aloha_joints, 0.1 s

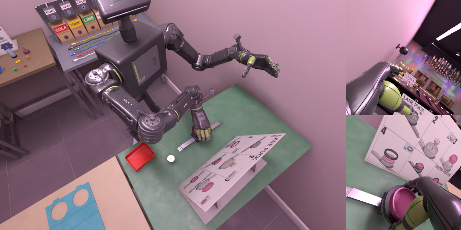R joints 89 8 -107 105 55 -96 129, 442 0 66, 1 0 -100, 88 -47 1, 96, tips 16 -10 123, 21 103 125, 4 103 125, -13 99 121, -28 96 106. L joints 21 30 7 112 78 -36 41, 545 224 351, 40 -92 0, -85 -37 -38, 96, tips 15 12 123, 21 -106 124, 4 -106 125, -13 -107 122, -28 -104 102. Torso joints 460. Base. Camera 627 -401 870, -38 39 -83, 78 63 -6
[0.368, 0.527, 0.118, 1.951, 1.364, -0.634, 0.713, 1.00, 0.015, 0.012, 0.123, 0.021, -0.106, 0.124, 0.004, -0.106, 0.125, -0.013, -0.107, 0.122, -0.028, -0.104, 0.102, 1.554, 0.142, -1.874, 1.830, 0.953, -1.683, 2.244, 1.00, 0.016, -0.010, 0.123, 0.021, 0.103, 0.125, 0.004, 0.103, 0.125, -0.013, 0.099, 0.121, -0.028, 0.096, 0.106, 0.460, 0.000, 0.000, 0.000]

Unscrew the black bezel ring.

[0.368, 0.526, 0.118, 1.949, 1.365, -0.633, 0.710, 1.00, 0.015, 0.012, 0.123, 0.021, -0.106, 0.124, 0.004, -0.106, 0.125, -0.013, -0.107, 0.122, -0.028, -0.104, 0.102, 1.618, 0.283, -1.955, 1.979, 0.804, -1.364, 1.882, 0.87, 0.016, 0.027, 0.126, 0.021, 0.078, 0.128, 0.004, 0.085, 0.125, -0.012, 0.092, 0.122, -0.028, 0.095, 0.107, 0.461, 0.000, 0.000, 0.000]
